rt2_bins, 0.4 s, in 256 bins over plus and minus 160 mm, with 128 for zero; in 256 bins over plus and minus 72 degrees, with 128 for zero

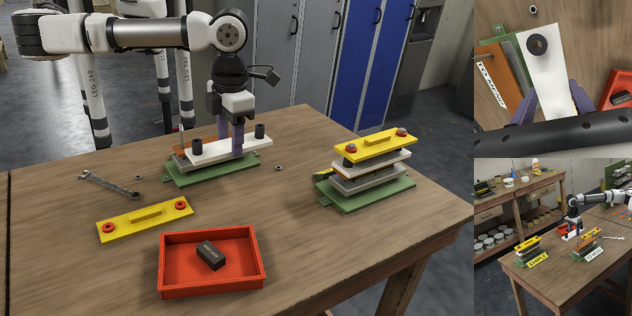R 712 30 974, 1 0 -100, 100 0 1, 52. Base. Camera 1266 -254 1343, -74 40 -55, 47 88 1

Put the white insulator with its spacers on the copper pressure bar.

0 91 128 159 128 128 128 150 128 128 128
